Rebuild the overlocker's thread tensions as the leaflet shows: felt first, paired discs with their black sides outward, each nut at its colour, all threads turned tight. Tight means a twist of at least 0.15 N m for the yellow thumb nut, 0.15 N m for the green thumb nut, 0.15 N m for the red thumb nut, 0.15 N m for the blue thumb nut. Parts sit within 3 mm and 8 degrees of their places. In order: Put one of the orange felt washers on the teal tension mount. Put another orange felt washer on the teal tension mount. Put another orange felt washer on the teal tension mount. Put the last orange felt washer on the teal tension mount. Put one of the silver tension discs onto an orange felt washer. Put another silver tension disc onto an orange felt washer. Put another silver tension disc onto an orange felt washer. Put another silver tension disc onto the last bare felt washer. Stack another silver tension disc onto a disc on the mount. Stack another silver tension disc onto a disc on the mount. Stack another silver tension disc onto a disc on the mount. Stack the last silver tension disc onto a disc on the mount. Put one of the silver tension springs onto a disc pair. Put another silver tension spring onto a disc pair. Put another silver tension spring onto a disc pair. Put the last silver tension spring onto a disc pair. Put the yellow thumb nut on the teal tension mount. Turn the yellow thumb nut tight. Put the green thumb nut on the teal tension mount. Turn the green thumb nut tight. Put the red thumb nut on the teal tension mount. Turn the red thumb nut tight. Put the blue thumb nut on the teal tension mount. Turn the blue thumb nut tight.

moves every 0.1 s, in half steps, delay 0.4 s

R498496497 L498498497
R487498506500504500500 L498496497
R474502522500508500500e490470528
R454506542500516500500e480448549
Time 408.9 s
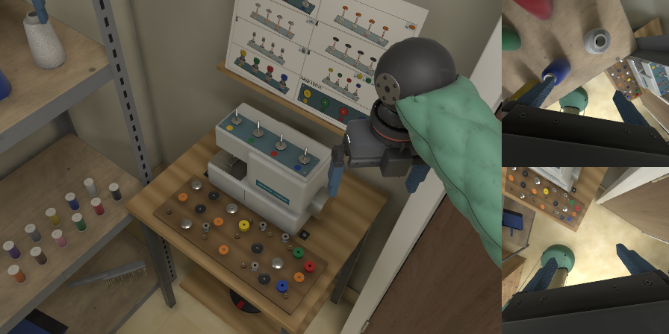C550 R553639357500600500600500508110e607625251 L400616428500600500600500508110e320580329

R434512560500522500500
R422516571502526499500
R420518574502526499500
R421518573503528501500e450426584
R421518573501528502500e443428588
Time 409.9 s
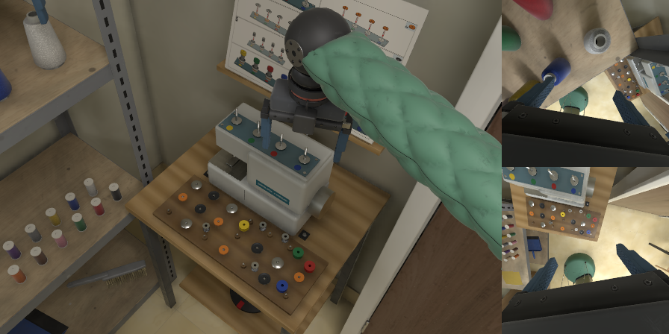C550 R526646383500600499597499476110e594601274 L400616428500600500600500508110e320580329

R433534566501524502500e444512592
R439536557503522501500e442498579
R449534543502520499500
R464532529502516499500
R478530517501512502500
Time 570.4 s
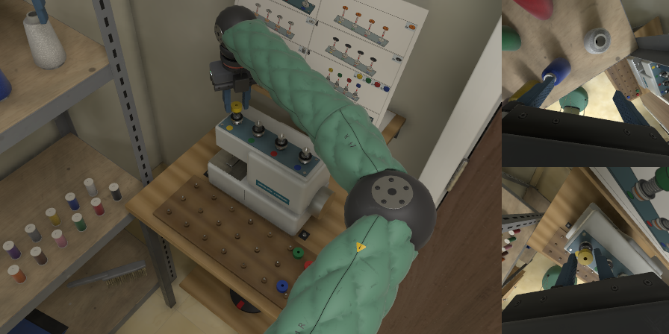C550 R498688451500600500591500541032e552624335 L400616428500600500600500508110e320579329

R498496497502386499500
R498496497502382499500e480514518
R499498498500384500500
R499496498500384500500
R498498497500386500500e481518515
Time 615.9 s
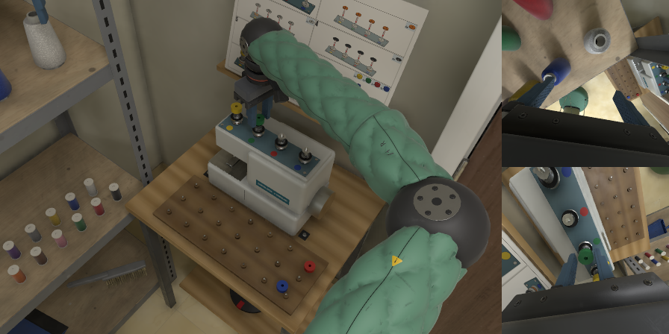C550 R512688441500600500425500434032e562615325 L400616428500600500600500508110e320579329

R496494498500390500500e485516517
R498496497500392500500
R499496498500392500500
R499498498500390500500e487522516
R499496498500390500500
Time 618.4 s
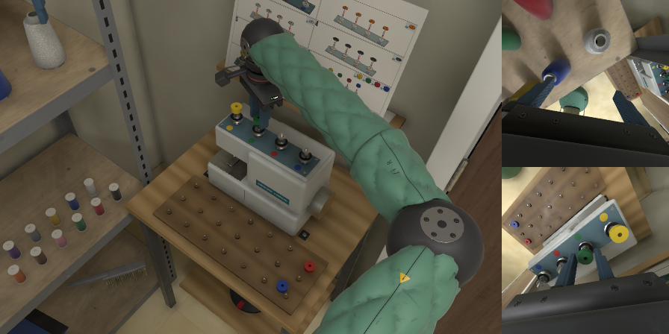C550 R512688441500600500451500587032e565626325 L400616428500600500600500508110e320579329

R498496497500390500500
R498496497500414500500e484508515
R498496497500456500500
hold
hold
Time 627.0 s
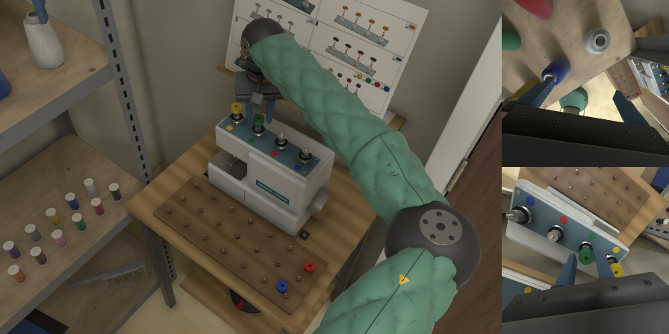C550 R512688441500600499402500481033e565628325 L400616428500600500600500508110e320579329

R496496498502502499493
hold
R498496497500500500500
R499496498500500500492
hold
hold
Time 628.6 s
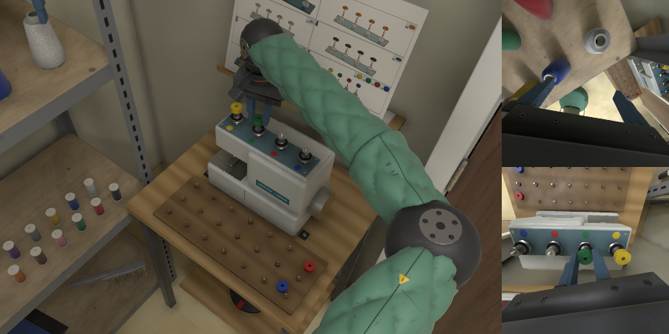C550 R512688441500600500412500547025e565628325 L400616428500600500600500508110e320579329

R499496498500608500500
R499496498500608500500e482500517
R499496498500610500500
R499496498500610500500e480494518
R499496498500608500500
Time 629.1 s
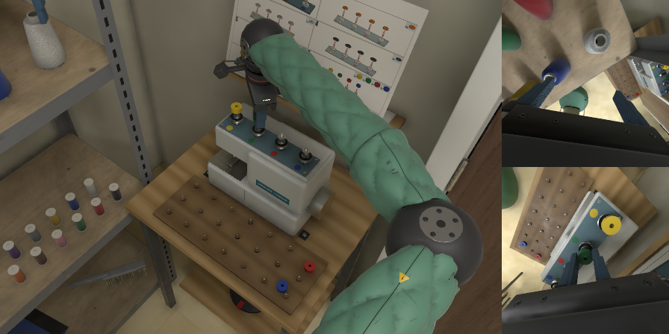C550 R512688441500600500489500599025e565626325 L400616428500600500600500508110e320579329

R499496498500608500500
R499496498500610500500e482502517
R499496498500610500500
R499496498500608500500e480498518
R499496498500608500500
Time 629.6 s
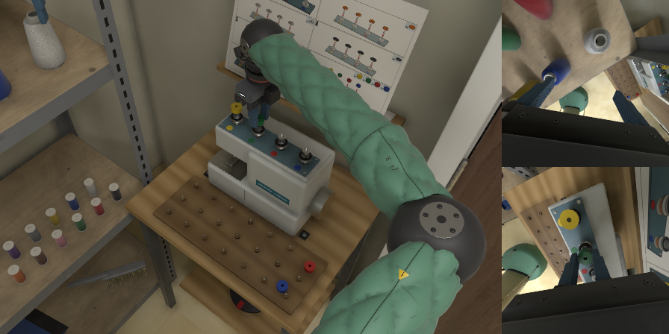C550 R512688441500600500576500565025e565624325 L400616428500600500600500508110e320579329

R499496498500610500500e481496515
R499496498500608500500
R499496498500610500500e483498514
R499496498500610500500
R499496498500610500500e481496515
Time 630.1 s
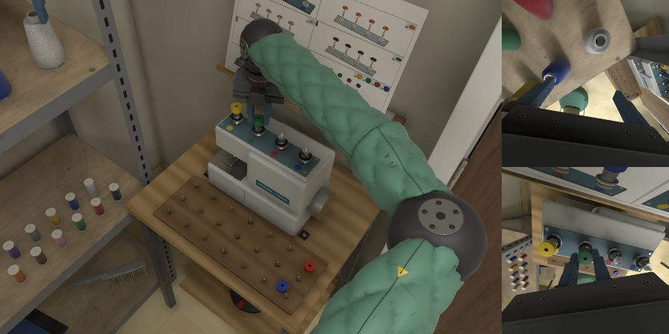C550 R511688441500600500599500483025e564622325 L400616428500600500600500508110e320579329

R499496498500608500500
R499496498500610500500e481496515
R499496498500608500500
R499496498500608500500e481496515
R499496498500610500500
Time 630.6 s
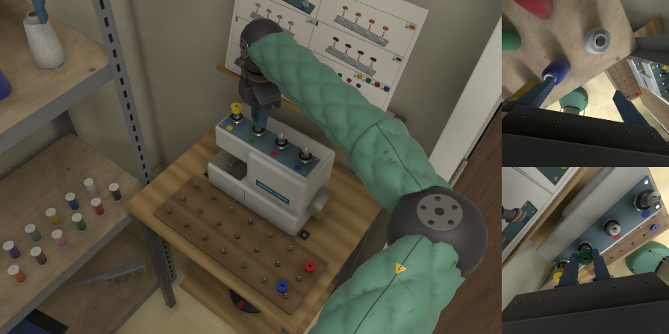C550 R511688441500600500541500409025e564619325 L400616428500600500600500508110e320579329

R499496498499584498500
R499496498499542498500
hold
hold
R499496498500500500510
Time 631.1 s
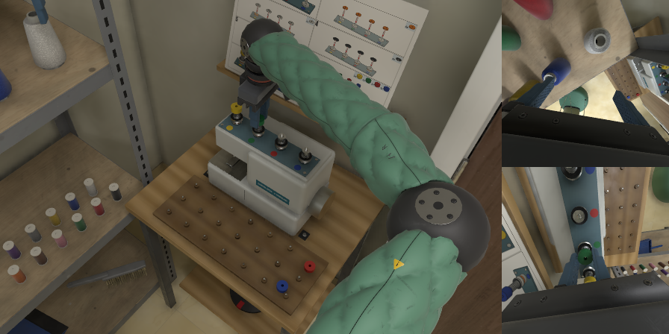C550 R511688441499600500439500421025e563617325 L400616428500600500600500508110e320579329

R499496498500500500508
hold
hold
R498494497502492499500
R499494496502456499500e486506514
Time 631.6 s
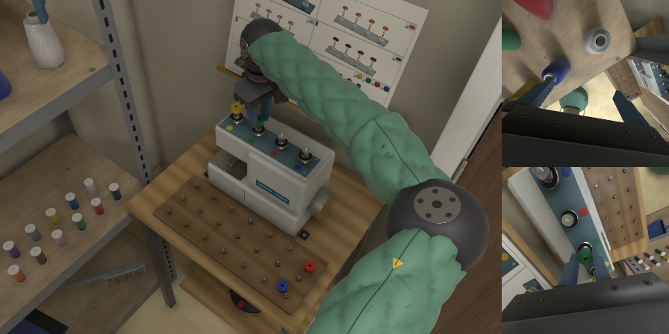C550 R511688441500600499425500434025e563616325 L400616428500600500600500508110e320579329

R499494496500416500500
R498496497500396500500
R498498497500390500500e488524518
R497496499500392500500
R499496498500390500500e485516517
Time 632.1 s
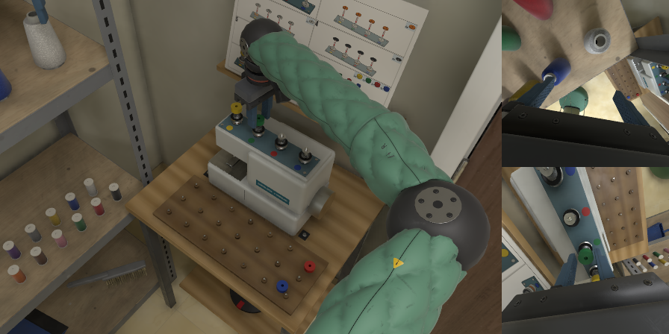C550 R512688441500600500433500425033e563616325 L400616428500600500600500508110e320579329

R498496497500390500500
R498494497500392500500e485516517
R498496497500394500500
R499496498500392500500e485518517
R499498498502392499500
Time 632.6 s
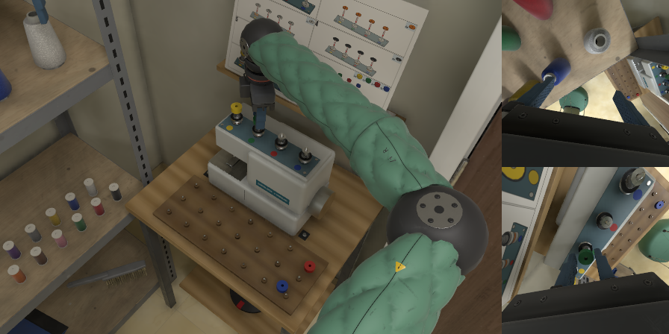C550 R512688441500600500523500403033e564619325 L400616428500600500600500508110e320579329

R499496498502390499500e487518516
R498496497500392500500
R498494497500392500500e485514517
R499496496500392500500
R498496497500390500500e483514518
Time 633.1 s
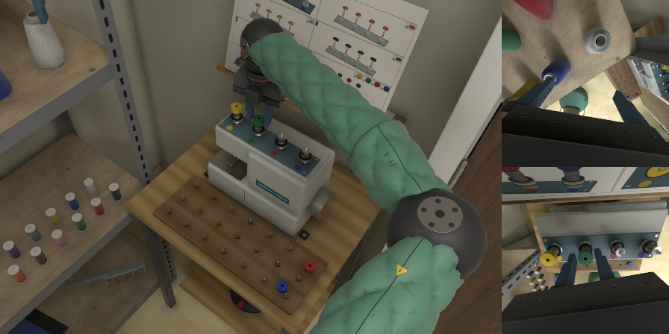C550 R512688441500600500590500455033e564622325 L400616428500600500600500508110e320579329

R498498497500390500500
R499496498502390499500e485516517
R499496498502392499500
R496494498502390499500e483512518
R498496497500392500500
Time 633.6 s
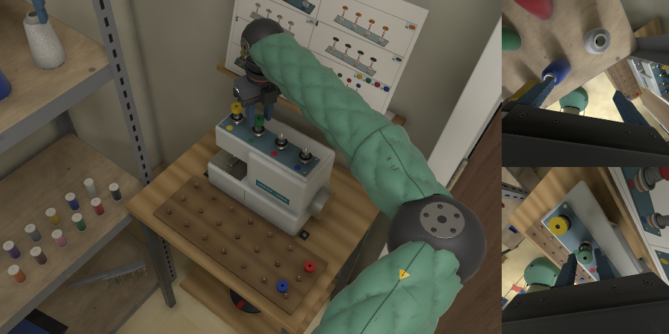C550 R512688441500600500587500549033e565624325 L400616428500600500600500508110e320579329

R498496497500392500500e483514518
R499498498500390500500
R498496497502390499500e485514517
R498496497502392499500
R498494497500390500500e484510515
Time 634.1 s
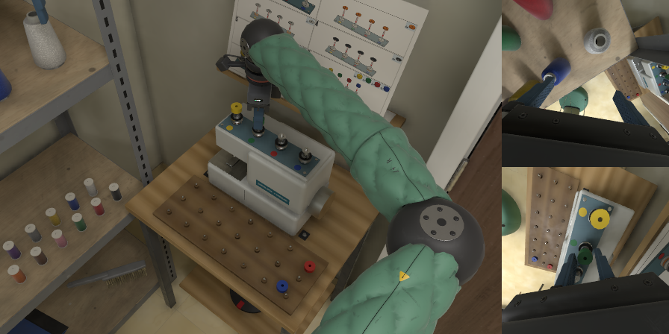C550 R512688441500600500499500600033e565626325 L400616428500600500600500508110e320579329

R498496497500390500500
R499494498500394500500e484512515
R499496498502390499500
R499496498502400499500e486510514
R498498497500434500500
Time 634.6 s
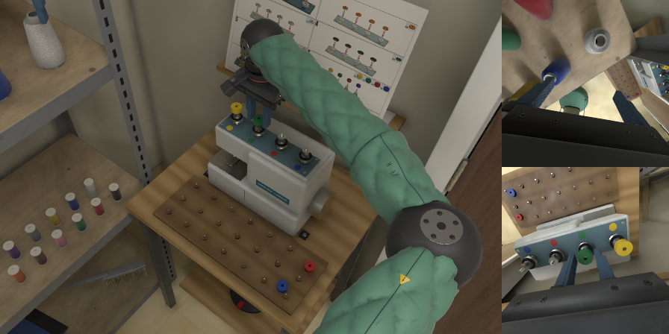C550 R512688441500600500416500554033e565628325 L400616428500600500600500508110e320579329

hold
hold
hold
R498496497500500500493
hold
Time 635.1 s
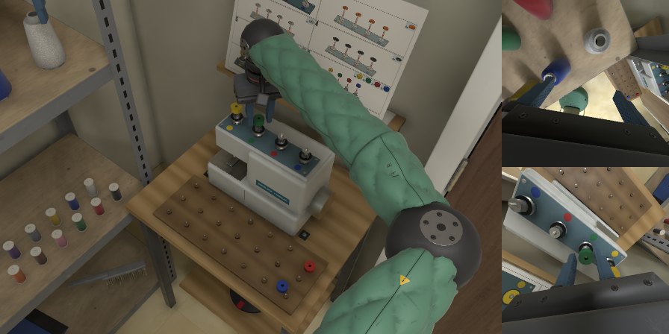C550 R512688441500600500404500473033e566628325 L400616428500600500600500508110e320579329

hold
R499494498500500500493
hold
R499494498500500500493
R499494498500508500500
R499496498502544499500
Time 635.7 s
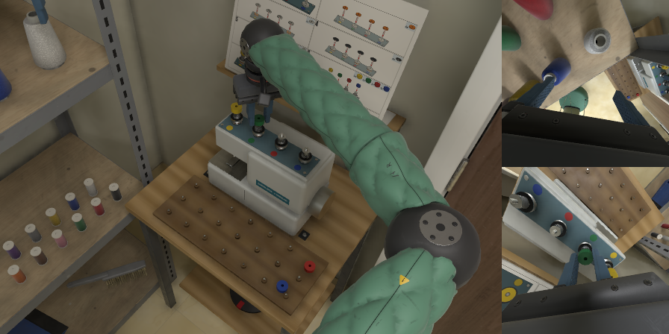C550 R512688441500600500404500471026e565629325 L400616428500600500600500508110e320579329

R499496498500584500500e482500517
R499496498500604500500
R499496498500608500500
R499496498502610499500e484502515
R499496498500610500500
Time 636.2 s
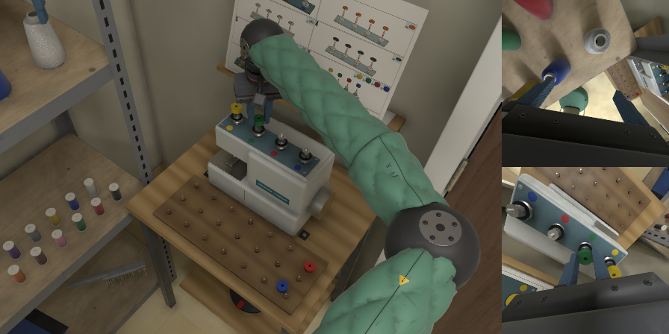C550 R511688441500600500400500491025e565629325 L400616428500600500600500508110e320579329

R499496498500608500500e482500517
R499496498500606500500
R499496498499608498500e480500518
R499496498499608498500
R499496498500610500500e482498517
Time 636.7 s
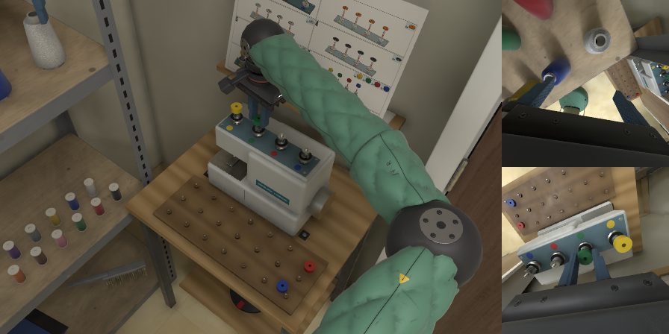C550 R511688441499600500436500577025e565627325 L400616428500600500600500508110e320579329

R499496498500610500500
R499496498500608500500e482500517
R499496498500610500500
R499496498500608500500e480496518
R499496498500608500500
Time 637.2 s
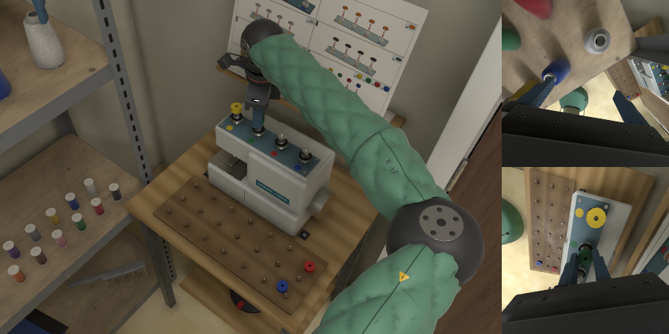C550 R511688441499600500527500596025e565626325 L400616428500600500600500508110e320579329

R499496498500610500500
R499496498500608500500e480500518
R499496498500610500500
R499496498500608500500e480500518
R499496498500608500500
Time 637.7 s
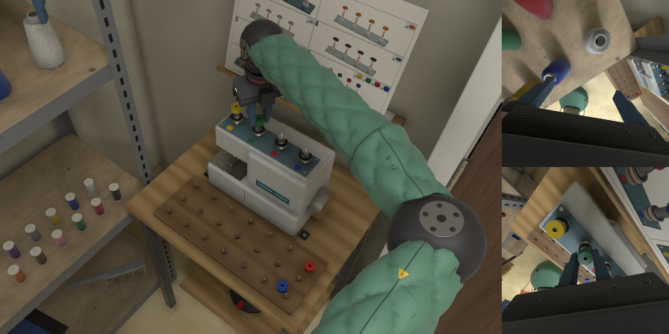C550 R511688441500600500595500531025e565623325 L400616428500600500600500508110e320579329

R499496498500610500500e481496515
R499496498500610500500
R499496498500608500500e481496515
R499496498500608500500
R499496498500608500500e480498518
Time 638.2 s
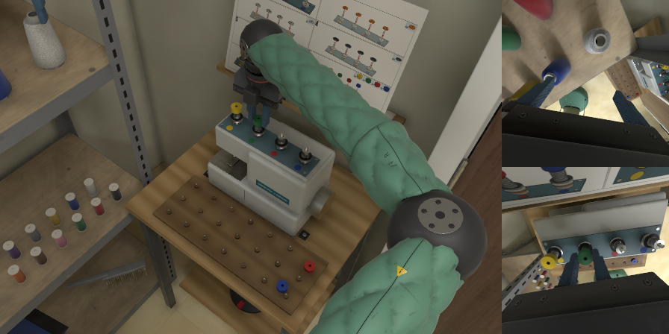C550 R512688441500600500579500439025e564622325 L400616428500600500600500508110e320579329

R499496498500608500500
R499496498500608500500e481496515
R499496498500610500500
R499494498500602500500e479494516
R499494498500564500500
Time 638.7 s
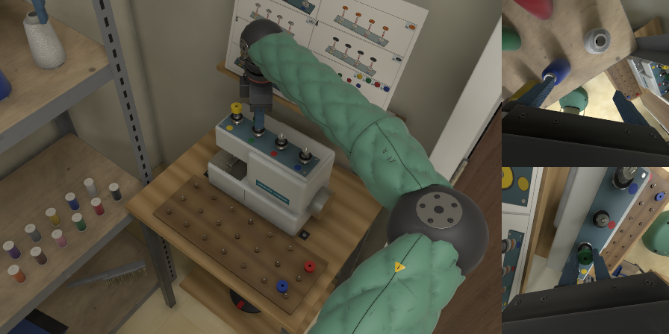C550 R512688441500600500494500400025e564619325 L400616428500600500600500508110e320579329

R499494498500524500500
hold
hold
R499494498500500500510
R499494498500500500507
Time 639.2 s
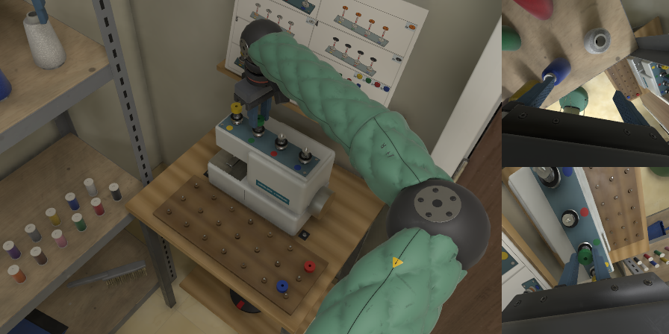C550 R512688441500600500426500433025e563616325 L400616428500600500600500508110e320579329

hold
R498496497500498500500
R498496497500492500500
R498496497500458500500
R498496497500420500500
R498496497500398500500e487520516
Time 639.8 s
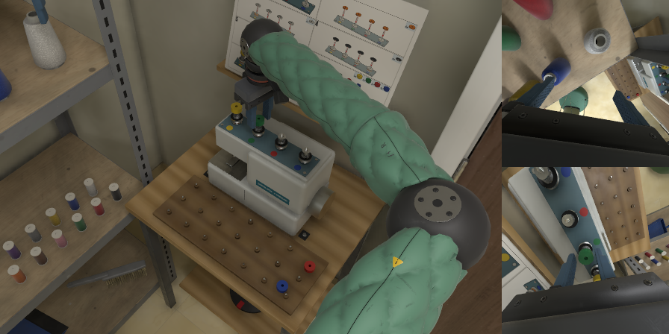C550 R512688441500600500425500434035e563616325 L400616428500600500600500508110e320579329

R499496498500396500500
R499496498502394499500e487516516
R498496497502394499500
R498494497500396500500e487518516
R498496497500396500500
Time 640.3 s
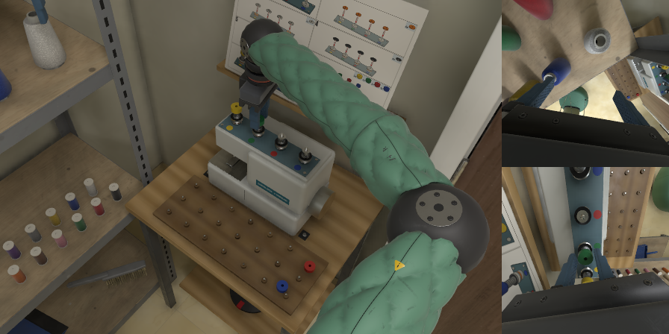C550 R512688441500600500455500411032e563618325 L400616428500600500600500508110e320579329

R499496498500398500500e485516517
R499498498500394500500
R499496498500396500500e485518517
R499498496500396500500
R498494497502396499500e485514517
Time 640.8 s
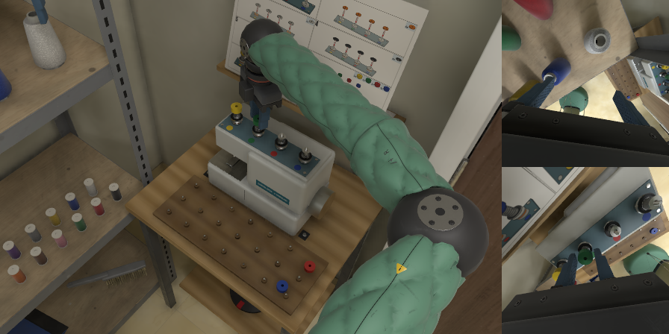C550 R512688441500600500553500415032e564620325 L400616428500600500600500508110e320579329

R498496497502396499500
R496494498500396500500e483514518
R499496498500398500500
R499496498500398500500e483514518
R499498496502402499500
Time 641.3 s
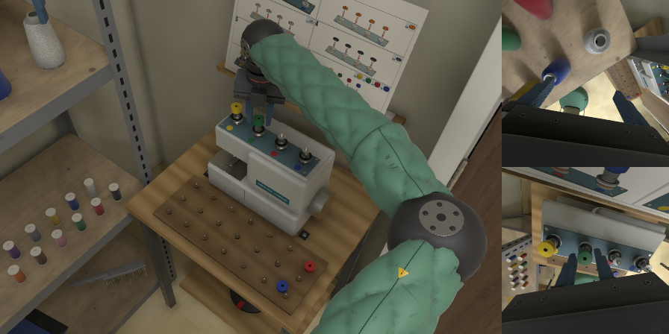C550 R512688441500600500600500493032e565623324 L400616428500600500600500508110e320579329

R498494497502436499500
hold
hold
R496496498500500500500
hold
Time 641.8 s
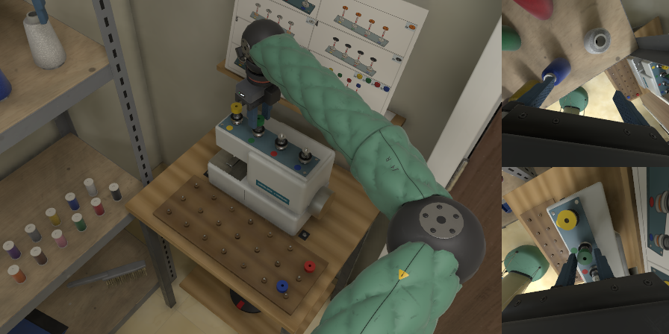C550 R512688441499600500565500576032e565625325 L400616428500600500600500508110e320579329

hold
R499496498500500500493
hold
hold
R498496497500500500493
hold
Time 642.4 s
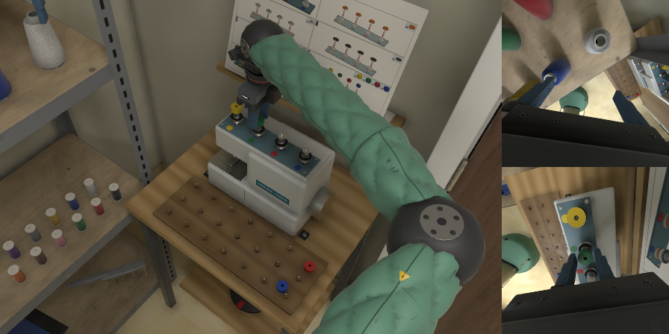C550 R511688441500600500557500582032e565625325 L400616428500600500600500508110e320579329

hold
R499496498500508500500
R499496498500544500494e480498518
R499496498500582500500
R499496498499604498500
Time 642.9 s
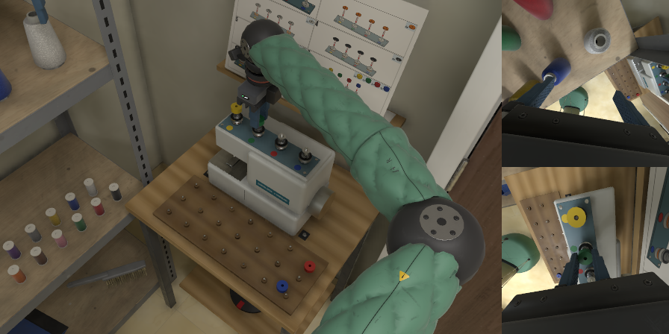C550 R512688441499600500557500582024e565625325 L400616428500600500600500508110e320579329

R499496498499608498500e480502518
R499496498500608500500
R499496498500612500500e483498514
R499496498500608500500
R499496498500608500500e481496515
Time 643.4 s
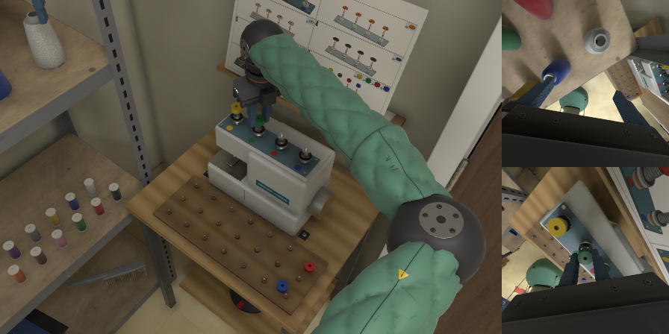C550 R512688441500600500593500538024e565624325 L400616428500600500600500508110e320579329

R499496498500608500500
R499496498500608500500
R499496498500608500500e483498514
R499496498500608500500
R499496498500610500500e481496515
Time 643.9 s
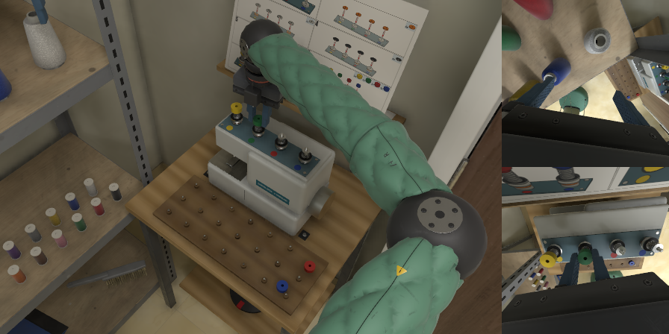C550 R511688441500600500583500444024e564621325 L400616428500600500600500508110e320579329

R499496498500608500500
R499496498500590500500
R496494498500568500500e480500518
R496494498502544499500
R497494499502526499500
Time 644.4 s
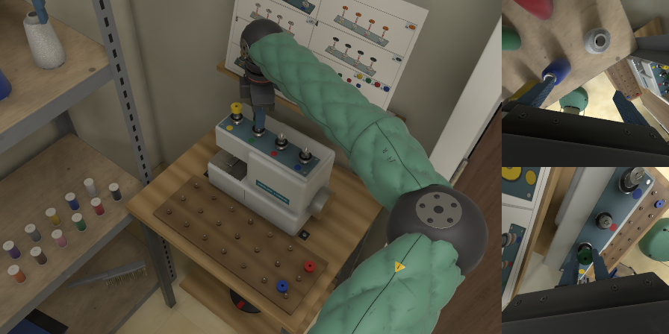C550 R512688441500600500502500400025e563619325 L400616428500600500600500508110e320579329

R499494498500512500500
hold
hold
R497494499500516500500
R497494499500530500500
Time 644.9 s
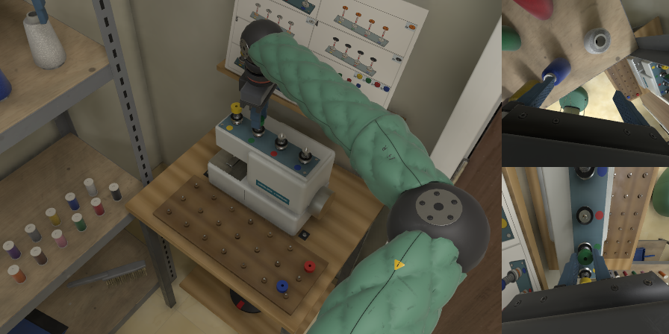C550 R512688441500600500459500409025e563617325 L400616428500600500600500508110e320579329

R497494499502530499500
R499494498502522499500
hold
R499496498500504500500
hold
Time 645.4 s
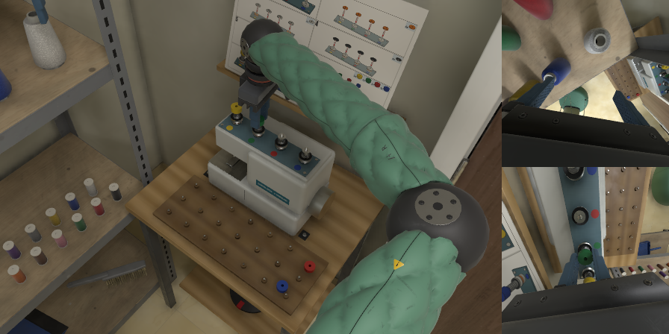C550 R512688441500600499446499416025e563617325 L400616428500600500600500508110e320579329

hold
R497496499500514500500
R497496499500528500500e481500515
R497496499502530499500
R499496498502522499500
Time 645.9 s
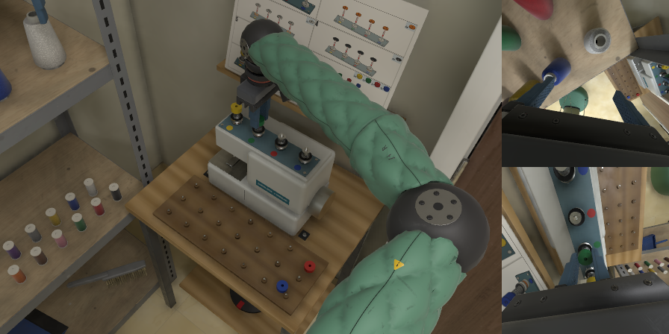C550 R512688441500600499440500420024e563617325 L400616428500600500600500508110e320579329

R499494498500514500500
hold
hold
R499494498502502499510
hold
